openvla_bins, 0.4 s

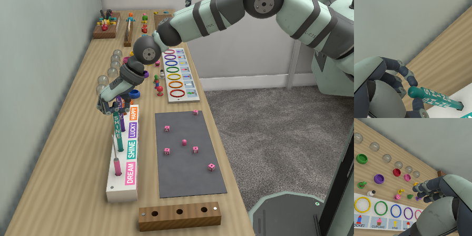R 85 -436 1167, 1 84 54, -89 -24 39, 81, tips 13 -10 103, 18 89 104, 3 90 105, -11 90 102. L -167 -8 818, 1 84 55, 95 -17 24, 8, tips 12 -24 90, 19 -53 92, 6 -37 60, -8 -35 53. Base. Camera 600, -1 -84 -54

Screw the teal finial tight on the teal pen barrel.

128 128 128 128 128 128 255 128 128 128 128 128 128 128 128 128 128 128 128 128 128 128 128 128 128 0 128 122 127 128 136 126 128 128 128 128 128 128 128 128 128
